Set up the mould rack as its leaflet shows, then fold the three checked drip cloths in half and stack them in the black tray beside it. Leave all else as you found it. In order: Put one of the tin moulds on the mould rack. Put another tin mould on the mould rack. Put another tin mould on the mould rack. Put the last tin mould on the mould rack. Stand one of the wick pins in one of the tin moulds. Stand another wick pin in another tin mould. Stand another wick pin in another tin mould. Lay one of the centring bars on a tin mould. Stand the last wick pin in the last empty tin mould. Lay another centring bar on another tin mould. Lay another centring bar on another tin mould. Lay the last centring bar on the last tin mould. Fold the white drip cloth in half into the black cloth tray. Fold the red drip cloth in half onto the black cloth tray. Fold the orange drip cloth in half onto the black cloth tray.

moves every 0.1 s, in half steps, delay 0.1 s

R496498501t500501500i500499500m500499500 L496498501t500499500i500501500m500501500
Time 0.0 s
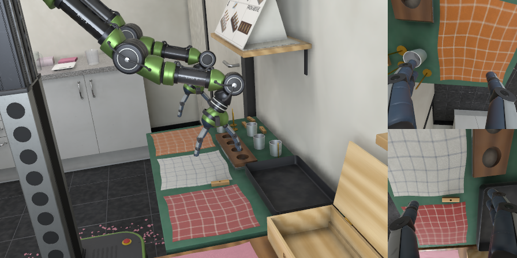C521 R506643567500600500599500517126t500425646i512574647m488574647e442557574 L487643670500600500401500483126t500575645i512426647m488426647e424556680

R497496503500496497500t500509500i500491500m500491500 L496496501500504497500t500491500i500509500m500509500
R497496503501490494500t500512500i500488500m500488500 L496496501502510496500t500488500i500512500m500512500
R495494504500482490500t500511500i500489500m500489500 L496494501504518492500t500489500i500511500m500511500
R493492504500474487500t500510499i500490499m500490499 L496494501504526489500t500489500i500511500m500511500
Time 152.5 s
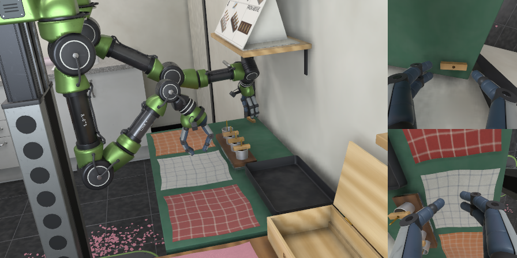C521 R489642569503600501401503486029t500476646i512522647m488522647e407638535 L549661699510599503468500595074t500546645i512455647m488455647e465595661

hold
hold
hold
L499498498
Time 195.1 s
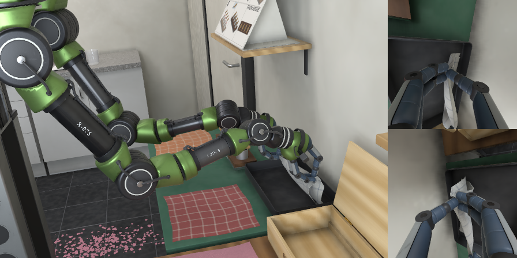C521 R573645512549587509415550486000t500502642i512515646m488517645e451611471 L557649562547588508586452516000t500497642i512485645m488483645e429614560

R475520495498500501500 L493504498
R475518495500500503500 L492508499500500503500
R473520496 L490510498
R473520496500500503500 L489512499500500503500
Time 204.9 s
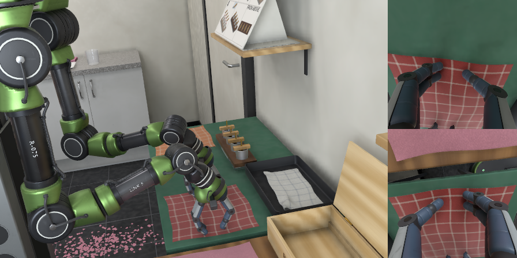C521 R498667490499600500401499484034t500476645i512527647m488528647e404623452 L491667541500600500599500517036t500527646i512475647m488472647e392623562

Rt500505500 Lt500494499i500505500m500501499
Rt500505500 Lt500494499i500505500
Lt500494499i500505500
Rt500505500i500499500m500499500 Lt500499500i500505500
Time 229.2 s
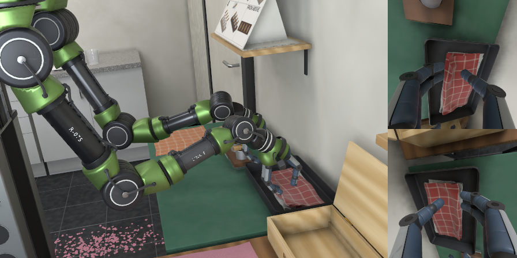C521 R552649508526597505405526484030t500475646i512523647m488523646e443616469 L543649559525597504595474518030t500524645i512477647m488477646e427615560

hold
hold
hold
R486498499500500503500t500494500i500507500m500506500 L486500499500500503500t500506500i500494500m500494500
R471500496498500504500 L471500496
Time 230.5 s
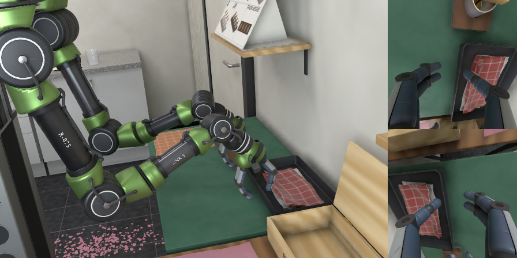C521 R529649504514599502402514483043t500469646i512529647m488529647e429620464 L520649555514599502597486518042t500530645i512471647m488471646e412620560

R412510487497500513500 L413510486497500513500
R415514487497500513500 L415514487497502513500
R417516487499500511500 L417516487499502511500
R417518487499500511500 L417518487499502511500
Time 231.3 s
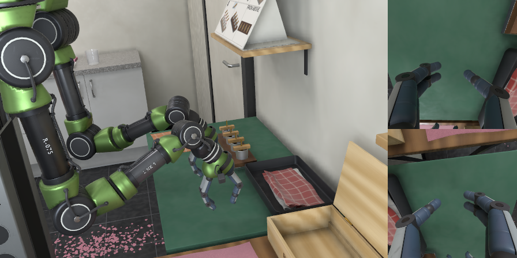C521 R503655500502600500401502483043t500469646i512529647m488529647e412623456 L494655551502600500598498518042t500530645i512471647m488471646e393623562

R459520495 L458520493
R471518496500500503500 L471518496
R482510497
hold
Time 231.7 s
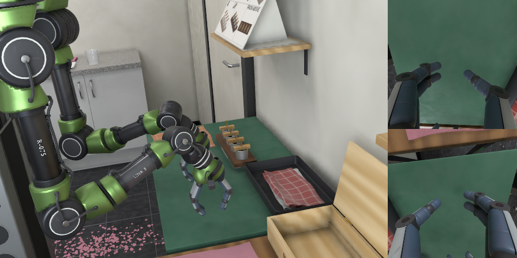C521 R497658500500600500401500483043t500469646i512529647m488529647e408623453 L488658550501600500598499518042t500530645i512471647m488471646e388623563

L496500498
hold
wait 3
B500504500
B500511500
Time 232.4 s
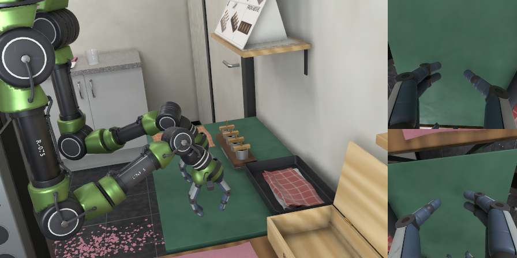C521 R497658499500600500401500483043t500469646i512529647m488529647e408623454 L488658550501600500598499518042t500530645i512471647m488471646e388623563

B500520500
L498500507498500501500 B500528500
L498500507 B500536501
B500543501
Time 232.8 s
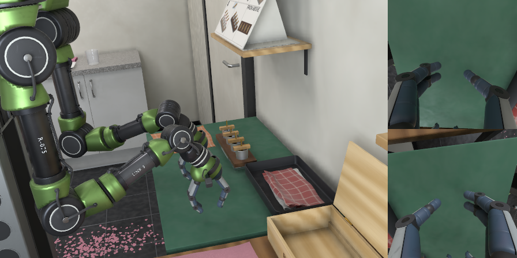C521 R495658508500600500401500483043t500469646i512529647m488529647e406623464 L486658559500600501598500518042t500530645i512471647m488471646e386623574

B500550501
R498500501 B500556501
B500561501
B500565501
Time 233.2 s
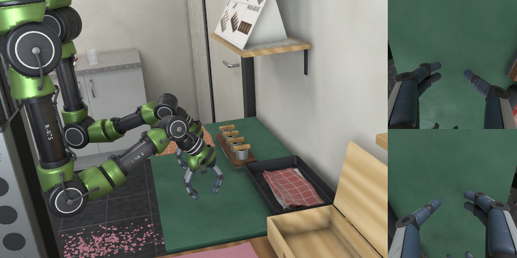C521 R492658530500600500402500483043t500469646i512529647m488529647e402623487 L483658580500600500598500518042t500530645i512471647m488471646e382623596

B500568501
B500571501
B500573501
B500574501
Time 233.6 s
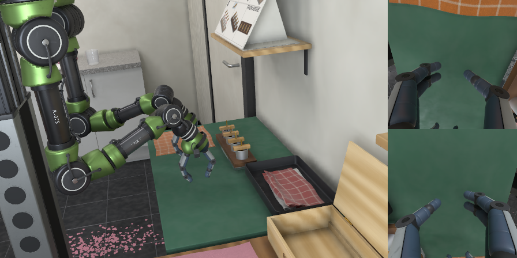C521 R486658559500600500402500482043t500469646i512529647m488529647e397623516 L477658609500600500598500518042t500530645i512471647m488471646e377623625

B500573501
B500572501
B500570501
B500567501
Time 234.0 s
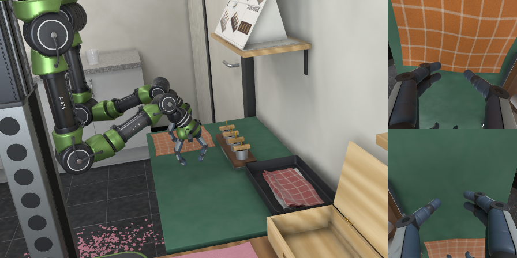C521 R481658589500600500402500482043t500469646i512529647m488529647e391623546 L471658640500600500598500519042t500530645i512471647m488471646e371623655

B500563501
B500559501
B500553501
B500547501
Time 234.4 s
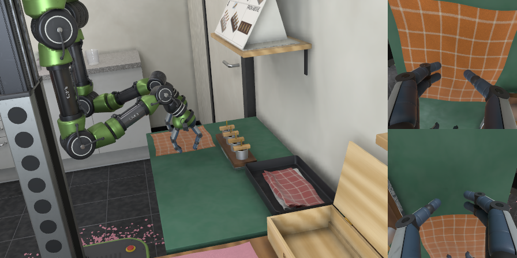C521 R476658616500600500402500482043t500469646i512529647m488529647e387623571 L466658666500600500598500519042t500530645i512471647m488471646e366623680

B500540500
B500532500
B500524500
B500516501
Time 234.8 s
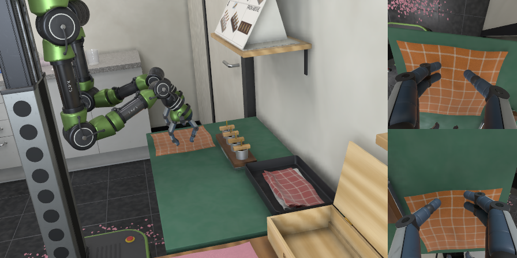C521 R473658631500600500402500482043t500469646i512529647m488529647e384623584 L463658682500600500598500519042t500530645i512471647m488471646e364623694

B500508500
hold
hold
hold
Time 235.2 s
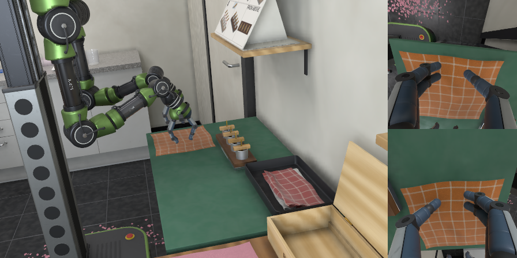C521 R472658634500600500402500482043t500469646i512529647m488529647e384623586 L463658684500600500598500519042t500530645i512471647m488471646e363623696

hold
hold
R498504501 L498504501
R499510498 L499510498
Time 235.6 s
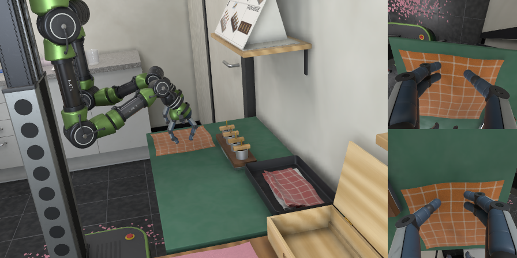C521 R473658634500600500402500482043t500469646i512529647m488529647e384623586 L463658684500600500598500519042t500530645i512471647m488471646e363623696

R500518497 L499518498
R500522497 L500522497
R502526499 L502526499
R502528499 L502528499
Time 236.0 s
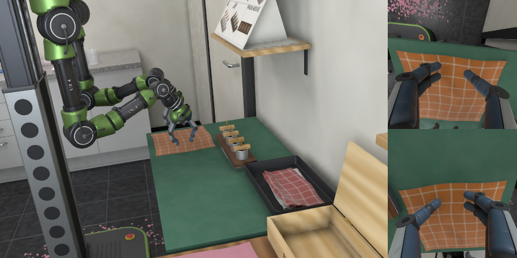C521 R473661634500600500402500482043t500469646i512529647m488529647e383623586 L463661684500600500598500519042t500530645i512471647m488471646e363623696

R502528499 L500528500
R499526498 L499524498
R499520498 L499518498
R499514498 L499514498
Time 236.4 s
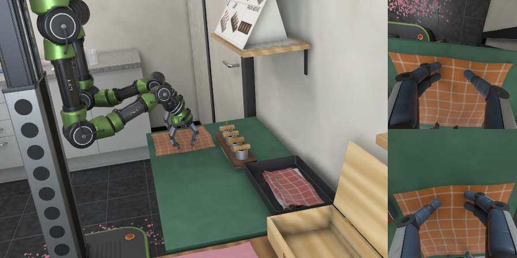C521 R473665634500600500402500482043t500469646i512529647m488529647e383623586 L463665684500600500598500519042t500530645i512471647m488471646e362623696

R499510498 L499510498
R499506498 L497508500
hold
Ri500499500
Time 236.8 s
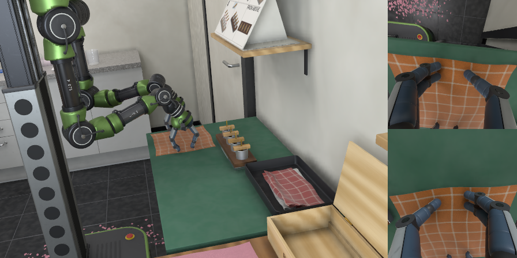C521 R473667633500600500402500482043t500470646i512530646m488529647e383623586 L463667684500600500598500519042t500530645i512471646m488471646e362623696

hold
hold
Rt500505500i500495500m500495500 Lt500495500i500504500m500504500
hold
Rt500505500
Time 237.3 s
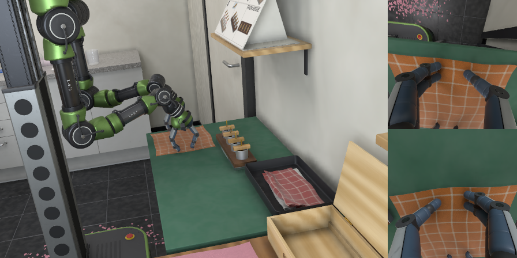C521 R473667633500600500402500482038t500472646i512529646m488528647e383623586 L463667684500600500598500519039t500528646i512472646m488473646e362623696

R500504500t500506500i500495500m500495500 Lt500495500i500505500m500504500
Rt500506500m500495500 Lt500495500m500504500
Rt500506500i500495500m500495500 Lt500495500i500500501m500504500
Rt500506500i500499500m500494500 Lt500494500m500504500
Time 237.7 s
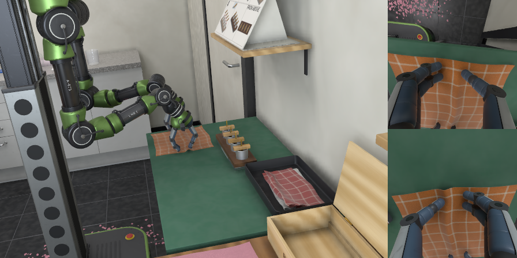C521 R473667633500600500402500482031t500478646i512528647m488525647e383623586 L463667684500600500598500519033t500524646i512472647m488477646e362623696

Rt500506500 Lt500494500m500504500
Rt500506500m500499500 Lt500494500m500504501
Rt500506500 Lt500494500m500504501
Rt500507499m500498499 Lt500494499m500505500
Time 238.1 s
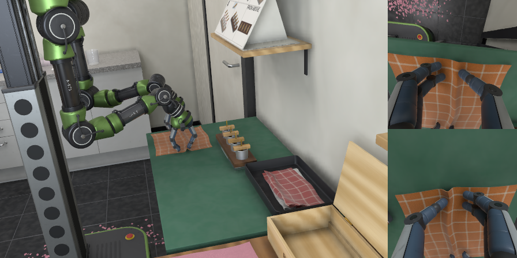C521 R473667633500600500402500482027t500483646i512528647m488526647e383623586 L463667684500600500598500519026t500519646i512471647m488481647e362623696

Rt500507499m500498499 Lt500493499i500501499m500506499
Rt500504498i500497499m500496499 Lt500493499m500507499
Rt500506497i500494499m500493499 Lm500506500
Rt500508496i500491498m500492498 Lt500499500i500501500m500505500
